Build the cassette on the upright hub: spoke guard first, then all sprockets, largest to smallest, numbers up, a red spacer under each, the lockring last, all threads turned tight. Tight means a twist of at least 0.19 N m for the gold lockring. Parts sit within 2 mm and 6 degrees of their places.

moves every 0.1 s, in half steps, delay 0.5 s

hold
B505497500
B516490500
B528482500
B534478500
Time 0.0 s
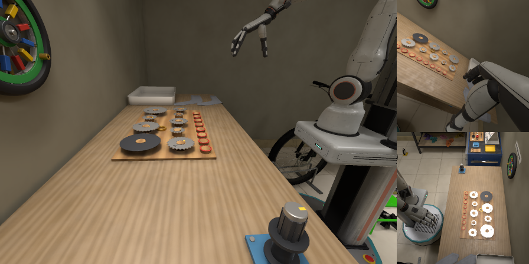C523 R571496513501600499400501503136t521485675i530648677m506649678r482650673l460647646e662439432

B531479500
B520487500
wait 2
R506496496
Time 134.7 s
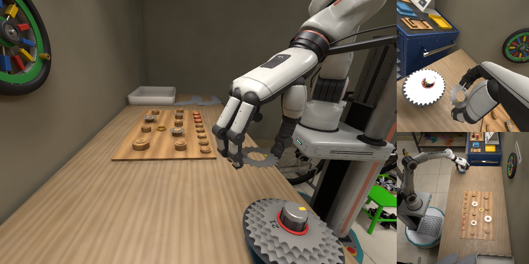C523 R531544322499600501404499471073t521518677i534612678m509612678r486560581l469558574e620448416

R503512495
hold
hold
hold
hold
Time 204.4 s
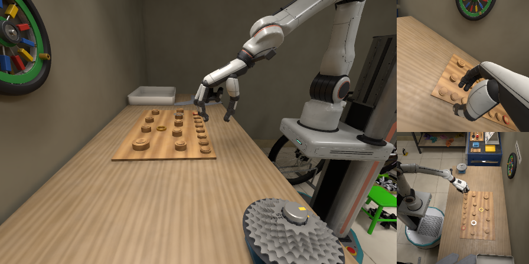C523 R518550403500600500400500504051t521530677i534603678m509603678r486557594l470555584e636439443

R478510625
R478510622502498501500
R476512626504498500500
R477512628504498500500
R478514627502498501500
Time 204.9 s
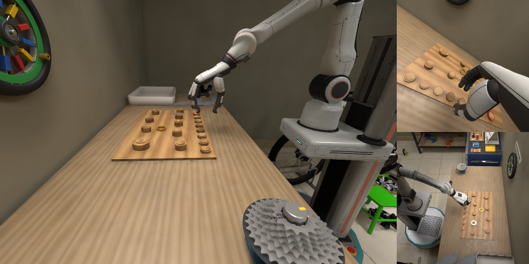C523 R511553438500600499400500501051t521530677i534603678m509603678r486557594l470555584e635439447

R479516619502498501500
R483524596
R488532572502498501500
R493534543
R498528519
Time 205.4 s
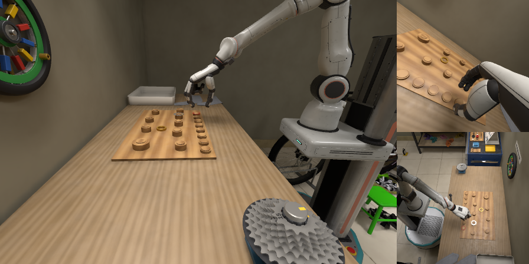C523 R505557473501600499400501499051t521530677i534603678m509603678r486557594l470555584e625441452

R501518503
hold
R501500498
hold
hold
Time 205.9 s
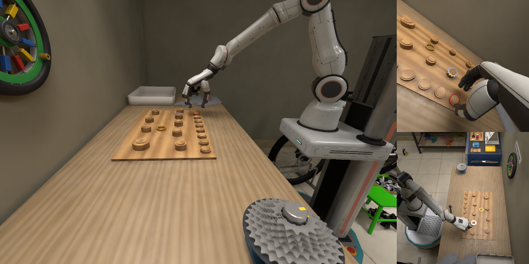C523 R501564493501600498400501497051t521530677i534603678m509603678r486557594l470555584e613445462

R503498499
R504498497
R504498495
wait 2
R500500500
R500516500
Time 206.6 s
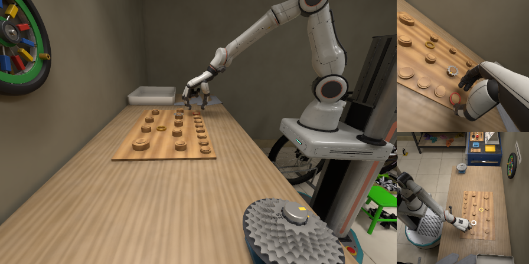C523 R501566493501600499400501497051t521530677i534603678m509603678r486557594l470555584e612446463

R500532500
R503534499
R503524499
R503516499
R502508501
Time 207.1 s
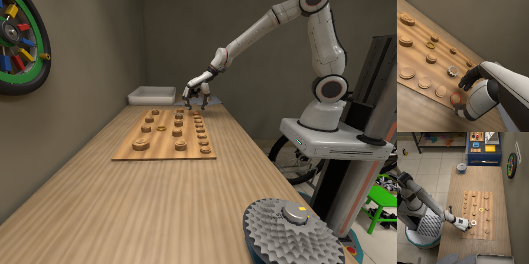C523 R501567493500600499400500497051t521530677i534603678m509603678r486557594l470555584e612446462

hold
hold
hold
Rt500505500i500495500m500495500
hold
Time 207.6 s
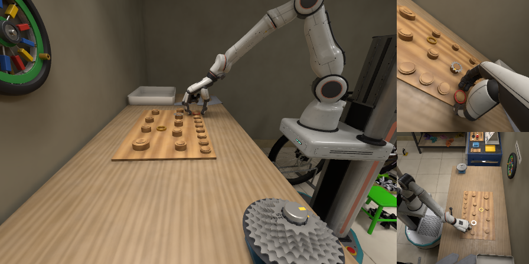C523 R501574493501600499400501497051t521530677i534603678m509603678r486557594l470555584e609448464

Rt500505500i500495500m500495500
Rt500504500i500495500m500495500
Rt500504500i500495500m500495500
Rt500504500i500495500m500495500
Rt500499500i500495500m500499500
Rt500504499i499499499m500499499
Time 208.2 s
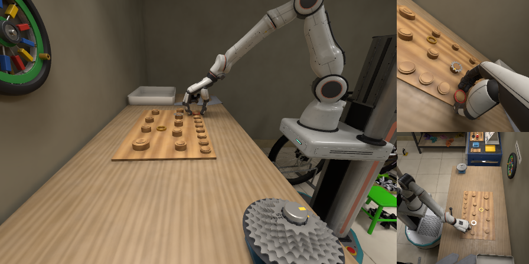C523 R501574493501600499400500497043t522534677i534598678m509598678r486557594l470555584e609448464

Rt500508498i499498499m500498499r500500496l500501497
Rt501510498m500497499l501500496
R503492499i500497499r500500496l501501496
R503480499r500500496l501501496
R502460496m500496499r500500496
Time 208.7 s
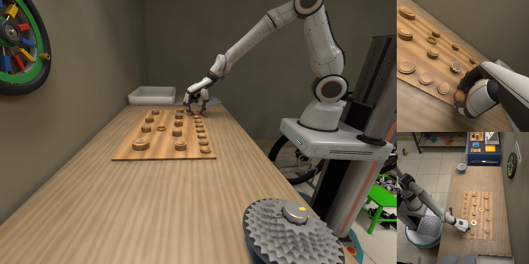C523 R501574493500600499400500497036t521535677i534593678m509594678r486557594l470555584e609448464

R502442490500498500500t500507499r500501496l500501497
R508434469500496500500r500501496l500501497
R515442436501494498500
R520458410501494498500r500501496l500501497
R520474397500494500500
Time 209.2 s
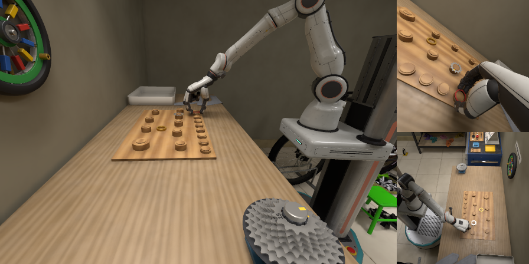C523 R501571493500600499400500498035t522538676i534594678m509594678r486557588l470557579e610447464

R521484395500494500500
R521490395498494499500r499502498l500501498
R522490393498494499500
R523490391498494499500
R523488391498492499500
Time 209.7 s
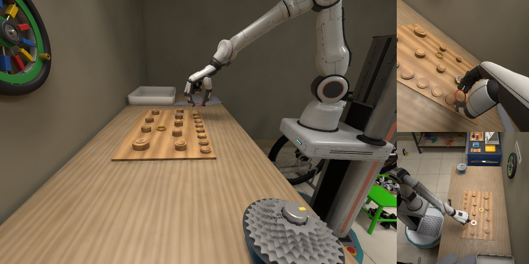C523 R504557477500600500400500493035t521538677i534594678m509594678r486558582l469558574e620442456

R521490395498492499500
R523490396498494499500
R523490391498494499500
R522488393497492501500
R523488391496492500500
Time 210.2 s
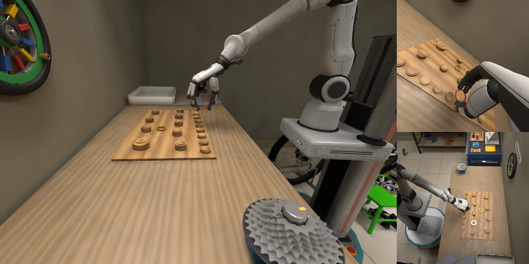C523 R509555448500600501401501488035t521538677i534594678m509594678r486560580l469559572e630440449

R522490393496492498500
R522490393496492498500
R522490393498494499500
R521490395498494499500
R523490396496492498500
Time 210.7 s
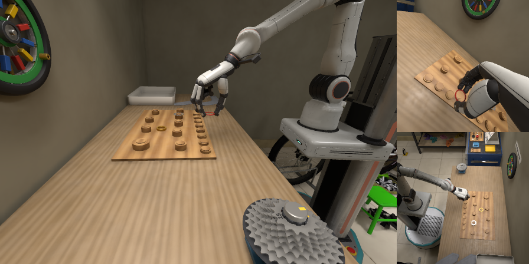C523 R515552419500600501402500481035t521538677i534594678m509594678r486560580l469559572e636439446

R524488394496492500500
R523490396497494501500
R522490393498492499500
R521490395498492499500
R522490398498492499500
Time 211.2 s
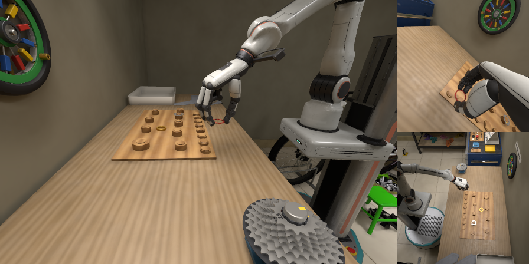C523 R520550390500600502403501475035t521538677i534594678m509594678r486560580l469559572e635439443

R522490398498494499500
R524488394498494499500
R523488396497492501500
R522488398496492500500
R522490398496494498500
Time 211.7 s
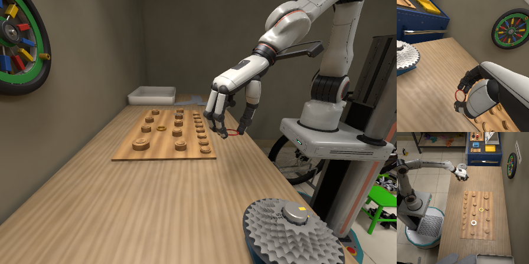C523 R526547361500600502405501469035t521538677i534594678m509594678r486560580l469559572e629441436

R523490396498494499500
R522492398497494501500
R521494399497494501500
R520498407497494501500
R515506425
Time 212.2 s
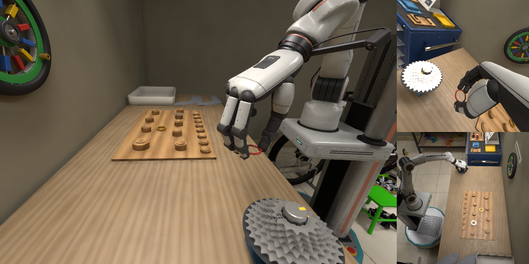C523 R531544332501600501407501463035t521538677i534594678m509594678r486560580l469559572e623444424

R511512448497496501500
R507518472
R502514492
R500506500
R501500503
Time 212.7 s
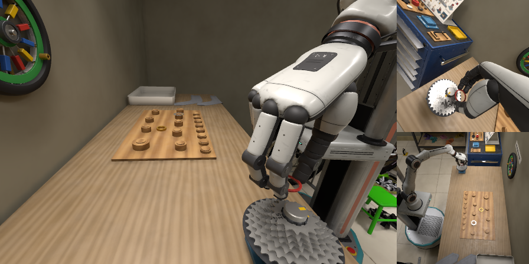C523 R536544304500600502409501458035t521538677i534594678m509594678r486560580l469559572e618452408

hold
hold
hold
hold
R500498504
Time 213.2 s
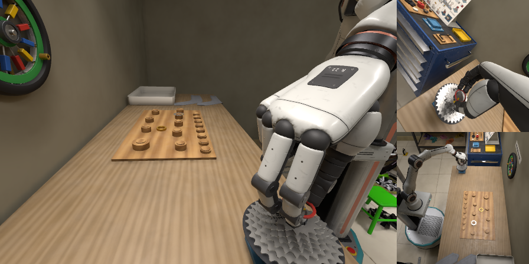C523 R537547298500600501410500457035t521538677i534594678m509594678r486560580l469559572e617456403

Rt501508498i499497500r500501499
R500498504
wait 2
R504502502502500501500
R504508502504500502500
R504508502
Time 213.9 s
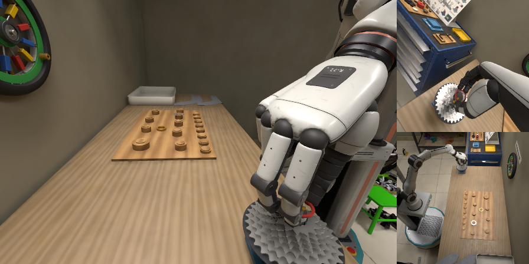C523 R537547299500600500410500457034t522538677i534594678m509594678r486561579l469559572e617455403

R501506503
R501502503
hold
hold
hold
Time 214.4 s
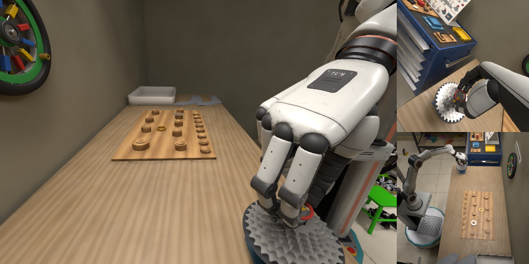C523 R537549299499600502410500457034t522538676i534594678m509594678r486561579l469559572e617456402

R502496501
hold
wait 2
Rt500503499i500498499m500498499
Rt500499500i500499500m500499500
Ri500501500m500501500
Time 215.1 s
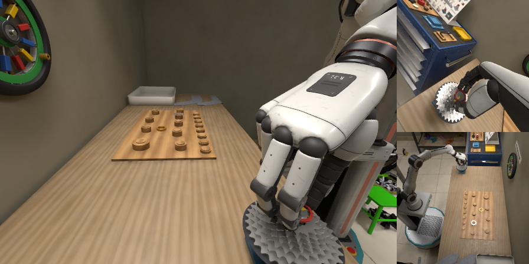C523 R537549299499600502410500457034t522538676i534594678m509594678r486561579l469559572e617456402

Rt500499500i500502500m500502500
Rt500499500i500503500m500503500
Rt500497500i500503500m500503500
Rt500497500i500504500m500504500r500500501l500500501
Rt500498500r500499502l500499502
Rr500497509l501497508
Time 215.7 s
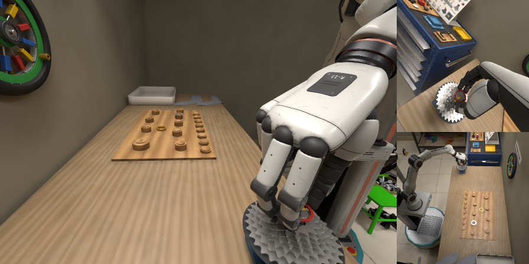C523 R537549299499600502410500457037t522536677i534595678m509595678r486561579l469559572e617456402

Rr500498506l501498505
Rl501498507
Rr500498505l501499506
hold
Rr500498504
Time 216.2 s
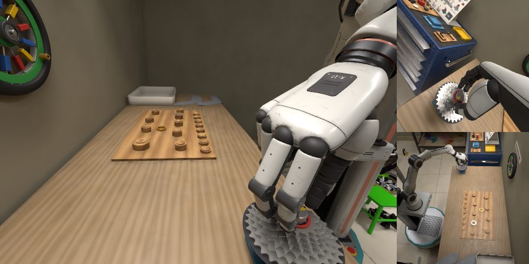C523 R537549299499600502410500457045t522533676i534600678m509600678r486560581l468559573e617456402

Rr500500503
R502490501t500494500i500505500m500505500r500501502
R501478503t500492500i500508500m500508500r500501502l500500501
R498466514
R490462535t500496500
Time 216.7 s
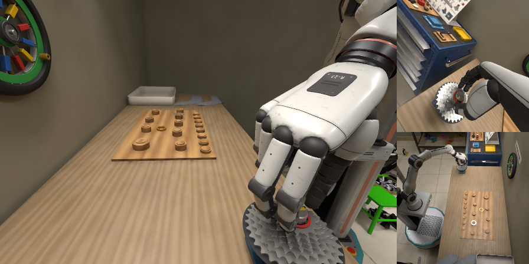C523 R537549299499600502410500457045t521533676i534600678m509600678r486556591l470556584e617456402

R480468566499502502500
R467484597
R460500618500504500500
R457508628501506498500
R458510631500506500500
